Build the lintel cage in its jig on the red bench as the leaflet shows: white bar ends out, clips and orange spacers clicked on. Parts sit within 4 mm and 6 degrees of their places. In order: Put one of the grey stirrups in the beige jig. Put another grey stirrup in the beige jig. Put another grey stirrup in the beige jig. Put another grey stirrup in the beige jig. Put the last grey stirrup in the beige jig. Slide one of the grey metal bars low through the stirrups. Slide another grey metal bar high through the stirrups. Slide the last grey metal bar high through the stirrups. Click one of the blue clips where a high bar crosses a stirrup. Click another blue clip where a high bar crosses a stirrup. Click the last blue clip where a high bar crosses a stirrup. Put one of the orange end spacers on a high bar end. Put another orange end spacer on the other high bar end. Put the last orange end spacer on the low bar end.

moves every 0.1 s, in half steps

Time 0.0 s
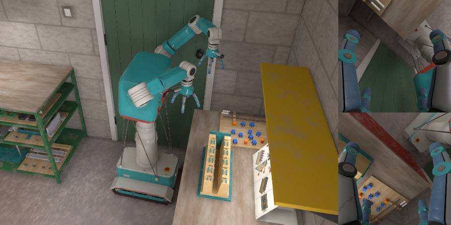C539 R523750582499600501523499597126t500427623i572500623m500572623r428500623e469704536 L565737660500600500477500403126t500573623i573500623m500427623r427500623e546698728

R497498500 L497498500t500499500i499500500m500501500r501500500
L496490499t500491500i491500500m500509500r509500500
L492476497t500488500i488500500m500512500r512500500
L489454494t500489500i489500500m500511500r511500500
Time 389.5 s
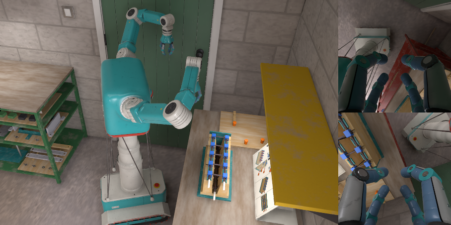C539 R531730561499600501477499597031t500477623i522500623m500522623r478500623e514698495 L497734699500600500552500585034t500523623i524500623m500476623r476500624e442694745

B525518533
B522520521
R498498499 B518521510
B513522499
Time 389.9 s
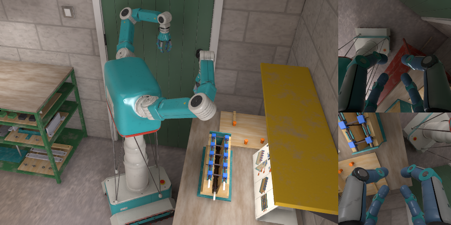C539 R546730575499600500464499593031t500477623i522500623m500522623r478500623e538698507 L493734708500600500540500591034t500523623i524500623m500476623r476500624e432694745

B507523488
R494496495 L495496496
hold
hold
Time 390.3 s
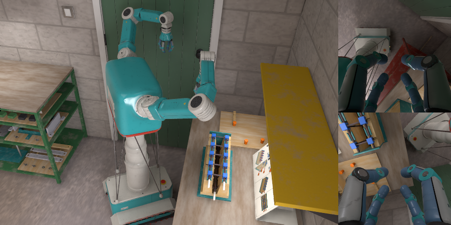C539 R545730573499600501466499594031t500477623i522500623m500522623r478500623e537698506 L496734707500600500542500591034t500523623i524500623m500476623r476500624e436694746

R500498503
hold
hold
hold
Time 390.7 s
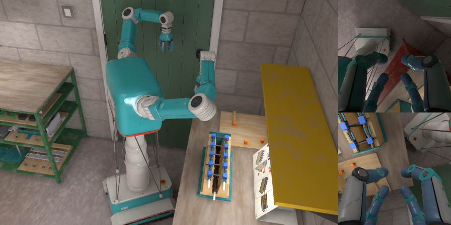C539 R546730573499600500466499594031t500477623i522500623m500522623r478500623e537698506 L496734707500600500542500591034t500523623i524500623m500476623r476500624e436694746

hold
hold
L498498499 B500500500
R498508499e510522503 L498508499e511526509
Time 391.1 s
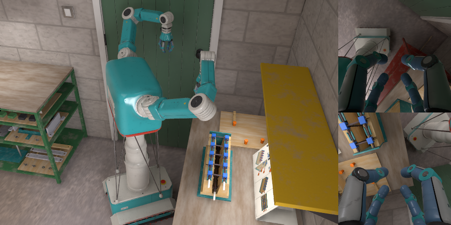C539 R546730573499600500467499594031t500477623i522500623m500522623r478500623e536698505 L496734707500600500542500591034t500523623i524500623m500476623r476500624e436694746

R496524499e519548505 L496524499e521558519
R502542501e522562504 L502542501e524574518
R503548502e519564505 L504548501e522576517
R498544499e516562505 L498544499e522574514
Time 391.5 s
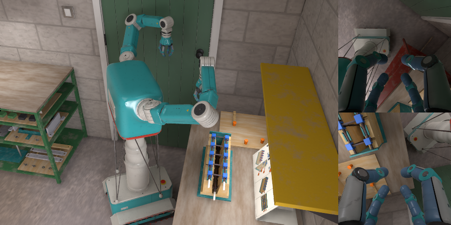C539 R546739574499600500467499594031t500477623i522500623m500522623r478500623e541710506 L496743707500600500542500591034t500523623i524500623m500476623r476500624e441708750

R496536499e516558505 L496536499e521570512
R497526500e515552507 L497526500e523564510
R498510499e511534506 Le522546507
hold
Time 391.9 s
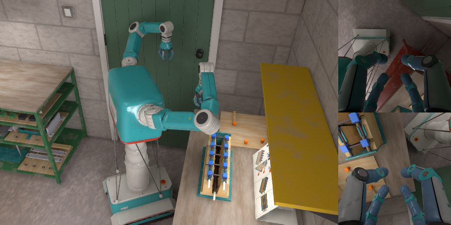C539 R546745574499600500466500594031t500477623i522500623m500522623r478500623e544721508 L496749707500600500542500591034t500523623i524500623m500476623r476500624e446722752

hold
L497500498
hold
R500500500t500498500i503500500m500503500r497500500
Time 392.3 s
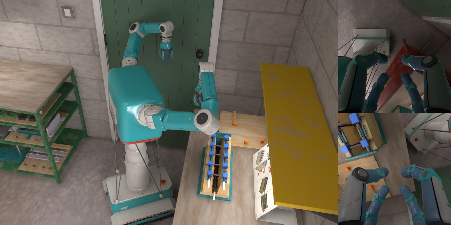C539 R546745574499600500466500594031t500477623i522500623m500522623r478500623e544721508 L496749707500600500542500591034t500523623i524500623m500476623r476500624e446722752

R509504502504502498500
R522510504506504495500e495502491
R544522509510508490500
R566534513514512485500
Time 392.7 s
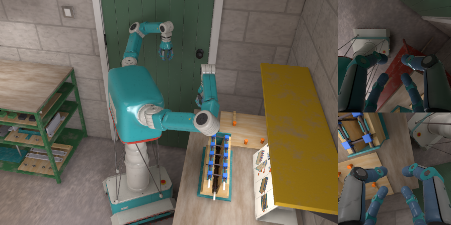C539 R551748575503600505470496595036t500476623i525500623m500525623r475500623e543722506 L496749707500600500542500591034t500523623i524500623m500476623r476500624e446722752

R583544514518514483500
R591550513520516480500
R593550511522518479500
R594548507522516479500
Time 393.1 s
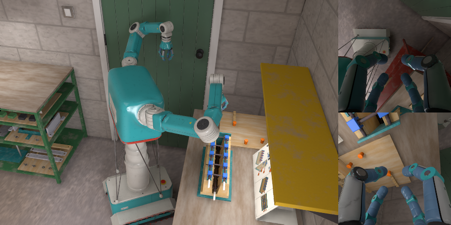C539 R572759578518597518480486597036t500476623i525500623m500525623r475500623e544729503 L496749707500600500542500591034t500523623i524500623m500476623r476500624e446722752

R596550501522516479500
R595552495522516479500
R593552491522516479500
R594550487522516479500
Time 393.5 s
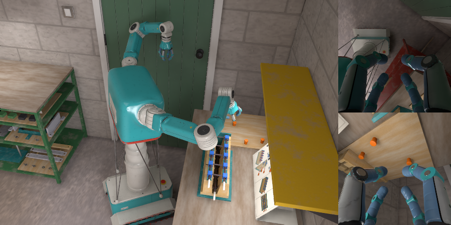C539 R593770578535589529489473596036t500476623i525500623m500525623r475500623e543736499 L496749707500600500542500591034t500523623i524500623m500476623r476500624e446722752

R593548484520516480500e497526490
R594550479522516482500
R592550480523516480500
R590552479522516479500
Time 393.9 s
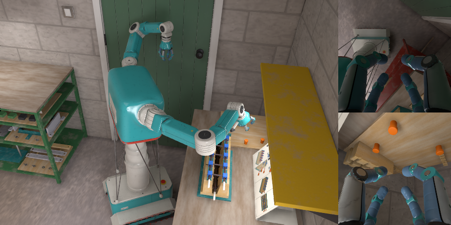C539 R615782574551577537495459591036t500476623i525500623m500525623r475500623e543743498 L496749707500600500542500591034t500523623i524500623m500476623r476500624e446722752

R575560482519516485500
R555570484516516489500
R541578493512514494500
R532576502508510499500e515542519
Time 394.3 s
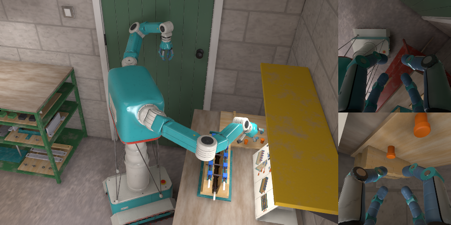C539 R629797571562568539501449586036t500476623i525500623m500525623r475500623e545754499 L496749707500600500542500591034t500523623i524500623m500476623r476500624e446722752

R524556508
R518530509501502498500
R508512506
hold
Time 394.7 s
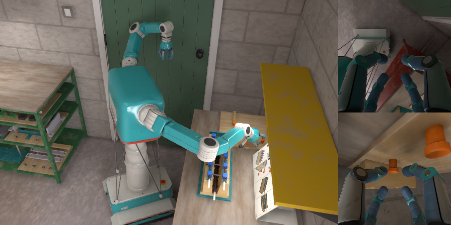C539 R633806573563567539503447585036t500476623i525500623m500525623r475500623e548759503 L496749707500600500542500591034t500523623i524500623m500476623r476500624e446722752

hold
hold
hold
hold
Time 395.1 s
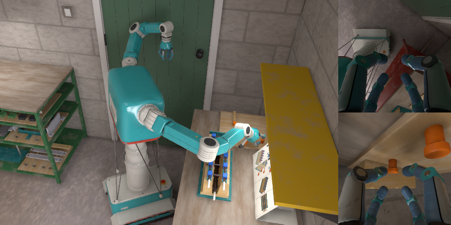C539 R633806573563567539503447585036t500476623i525500623m500525623r475500623e548759503 L496749707500600500542500591034t500523623i524500623m500476623r476500624e446722752

hold
R500496500
hold
R498496499
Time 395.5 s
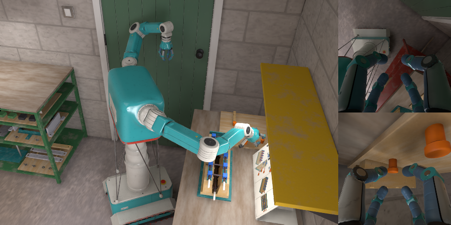C539 R633806573563567539503448585036t500476623i525500623m500525623r475500623e548759503 L496749707500600500542500591034t500523623i524500623m500476623r476500624e446722752

hold
R504500501
R514506505
R524512511
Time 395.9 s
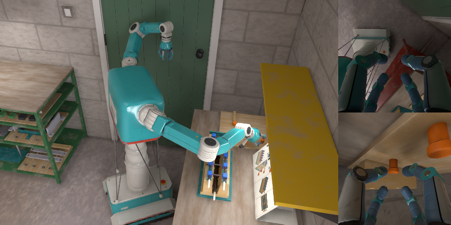C539 R635807573563567539503447585036t500476623i525500623m500525623r475500623e549760504 L496749707500600500542500591034t500523623i524500623m500476623r476500624e446722752

R532520517
R532522517
R525520514
R515512509
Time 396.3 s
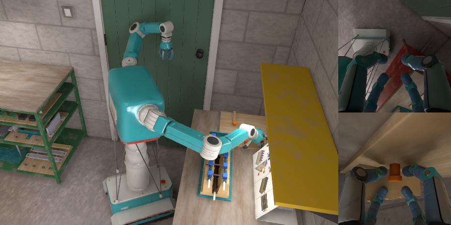C539 R641812577563567539503447585036t500476623i525500623m500525623r476500623e552764511 L496749707500600500542500591034t500523623i524500623m500476623r476500624e446722752

R508504503
hold
Rr496500502
Rr494500502
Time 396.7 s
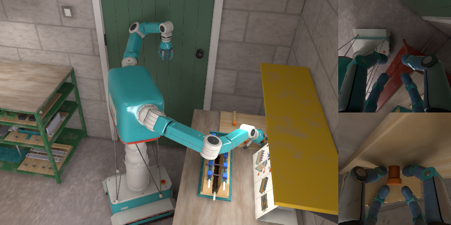C539 R642812577563567539503447585036t500476623i525500623m500525623r479500622e553765513 L496749707500600500542500591034t500523623i524500623m500476623r476500624e446722752

Rt500505500i496500500m500496500r501500502
Rr502500501
Rt500505500i496500500m500496500r503500501
Rt500505500i496500500m500496500r504500500
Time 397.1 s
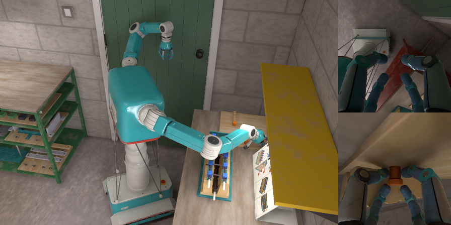C539 R643813577563567539503447585028t500480623i522500623m500522623r482500623e553765513 L496749707500600500542500591034t500523623i524500623m500476623r476500624e446722752

Rt500505500i496500500m500496500r504500500
Rt500501500i501500500m500496500r505500500
Ri501500500m500495500r505500500
Rm500495500r505500500
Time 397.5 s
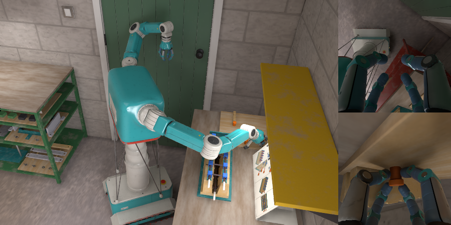C539 R643813577563567539503447585022t500482624i522500623m500517623r486500623e553765513 L496749707500600500542500591034t500523623i524500623m500476623r476500624e446722752

Rm500495500r503500500
Rt500508497i490500496m500491496r509500495
Rt500515492i480500490m500482489r519500488
Rt500520488i472500483m500473481r527500480
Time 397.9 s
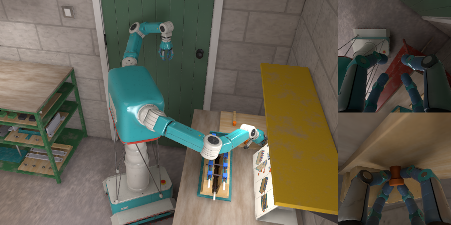C539 R643813577563567539503447585016t500485623i520500623m500514623r489500622e553765513 L496749707500600500542500591034t500523623i524500623m500476623r476500624e446722752

R498492499t500516491i475500486m500477485r522500485
R498480499t500514492i476500487m500482489r517500489
R498460496502502501500t500513493m500486492r513500492
R491438488505504504500m500487492r513500493
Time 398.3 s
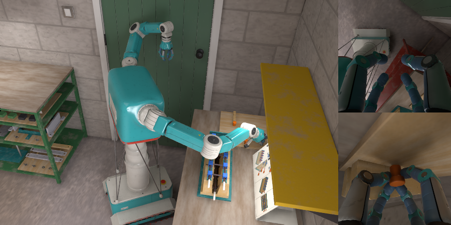C539 R642808577563567539504447585010t500487621i520500623m500510620r493500620e553763512 L496749707500600500542500591034t500523623i524500623m500476623r476500624e446722752

R482428474511508506500m501487492e486462469
R473430454519514512500e471456450
R464436442525518517500
R461440437527518518500t500513492i474500485m501485491
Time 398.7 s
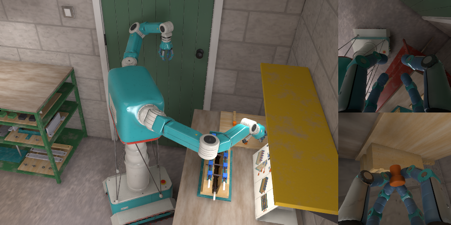C539 R637794568561567542517437576010t500487622i520500623m500510620r493500620e547754502 L496749707500600500542500591034t500523623i524500623m500476623r476500624e446722752

R460438434528518516500m502485491r513500492
R459438435527518518500t500515491i471500482m502483489r516500490
R459436435527518518500t500513492i473500484m502486491r513500492
R461440437527518518500t501515491i471500481m502483489r515500490
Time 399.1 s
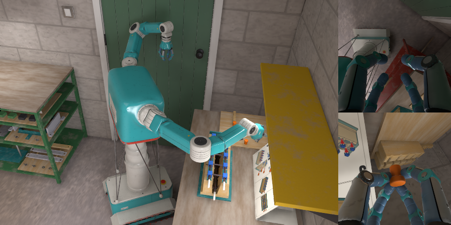C539 R628781554559566547536427558010t500487621i520500623m500510620r493500620e535745490 L496749707500600500542500591034t500523623i524500623m500476623r476500624e446722752

R459440435527520518500t501517489i468500478m502480487r518500488
R457442434527520518500t501512493i474500485m503487493r511500494
R456448436527520518500t501512493m503488493r510500495
R453456436525520520500t501512493m503488493
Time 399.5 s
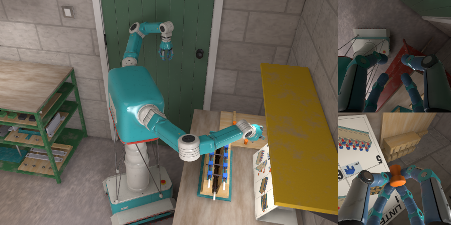C539 R618768540558564551553423535010t500487621i520500623m500510621r493500620e522735483 L496749707500600500542500591034t500523623i524500623m500476623r476500624e446722752

R452464438525520520500t501512493m504488492
R449472438522520520500t501512493i474500484m504488493
R445482440521520522500t501512493m504488493
R441490439520522523500t501512493i473500484m504488493r510500495
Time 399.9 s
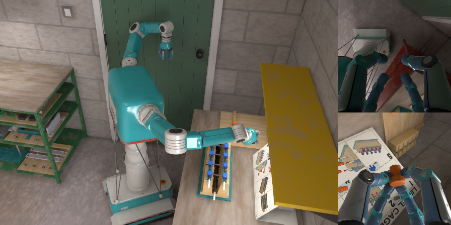C539 R607763526556563553569428512010t500487621i520500622m500510620r493500620e507723481 L496749707500600500542500591034t500523623i524500623m500476623r476500624e446722752

R438496439520522523500t501512493m504488493e437462499
R436504443519522525500t501512493i473500483m504488493e442472500
R434512444517522523500t501512493m504488493r509500495
R432520445516522525500t501513493m505488493
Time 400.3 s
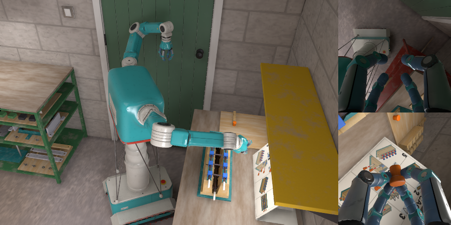C539 R593764513554565553580442490010t500487621i520500622m500510620r493500620e493715481 L496749707500600500542500591034t500523623i524500623m500476623r476500624e446722752

R430522443516522525500t501513493i472500483m505488494
R430524443516520525500t501513493m505488494
R430524443515520527500t501513492i472500482m505488493e459488507
R428524442515522527500t501513493m505488493r508499496e462490506
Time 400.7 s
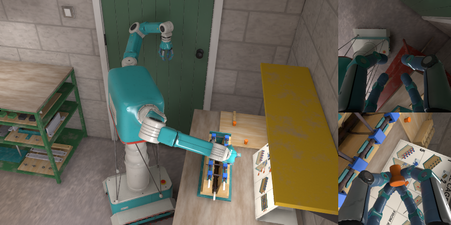C539 R577769501550569553587460469010t500487621i520500622m500510621r493500620e483711483 L496749707500600500542500591034t500523623i524500623m500476623r476500624e446722752

R429524438516522525500t501513492m505488493e467492507
R429526432520522523500t501513492i471500481m505489493e475490509
R429528425520522520500t501513492m505489493e487490510
R431528416521522516500t501513493i472499482m506489494r508499496e499492507
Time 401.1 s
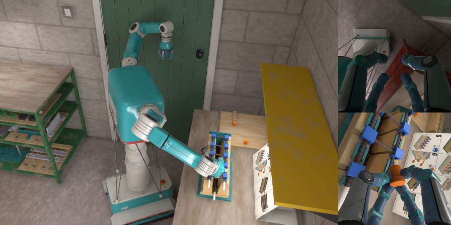C539 R561775486548569555585481450010t500487621i520500622m500510620r493500621e477709485 L496749707500600500542500591034t500523623i524500623m500476623r476500624e446722752

R435526414521522512500t501513492m506489494r507499496e507502498
R441524413519520508500t501513492m506489494r507499496e517510491
R450526424518516503500t501513493m506489494e522518484
R463528446513512503500t501513492m506489494r507499497
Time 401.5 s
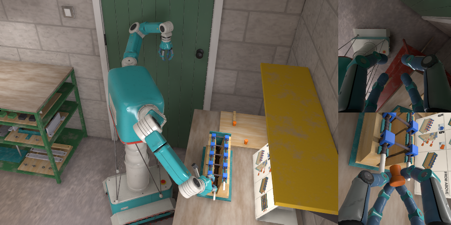C539 R549781468552563558577495436010t500487621i520500622m500510621r493500620e480710483 L496749707500600500542500591034t500523623i524500623m500476623r476500624e446722752

R476530469509508502500t501513492m506489494
R490530490t501513492m506489494r506499497
R497524500502502501500t501513492m506489494r506499497
Rt501513492m506489494r506499497
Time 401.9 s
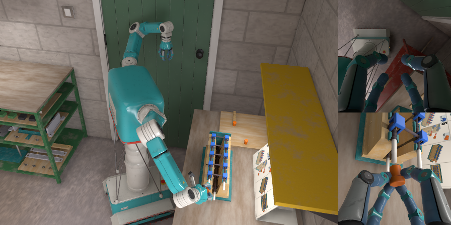C539 R546788464554561558574498433010t500487621i520500622m500510621r493500621e483714481 L496749707500600500542500591034t500523623i524500623m500476623r476500624e446722752

Rt501513492m507490494r506499497
Rt501513492m507490494r506499497
Rt501513492m507490494r506499497
Rt501513492m507490494r506499497
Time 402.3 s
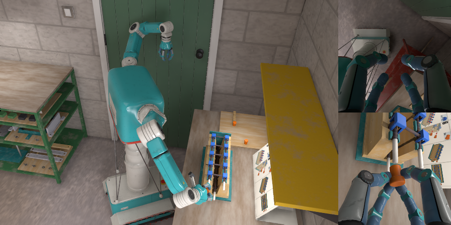C539 R546788464554561558574499433010t500487621i520500622m500510620r493500621e483714481 L496749707500600500542500591034t500523623i524500623m500476623r476500624e446722752

Rt501513492m507490495r505499497
R500500500t502513492m507490495r505499497
Rt502514492m506490495r505499498
Rt502514492m506490494r505499497
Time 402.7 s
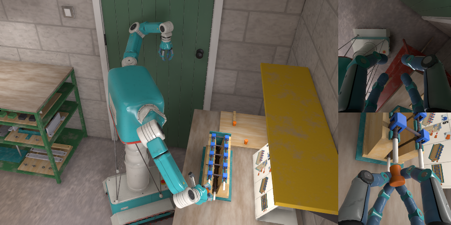C539 R546788464554561558574499433010t500487621i520500622m500510621r493500621e483714481 L496749707500600500542500591034t500523623i524500623m500476623r476500624e446722752

Rt502513492m506490494r505499498
Rt502514492m506490494r505499497
Rt502514492m506490495r505499498
R502502501508500499500t502514492m506490495r505499498
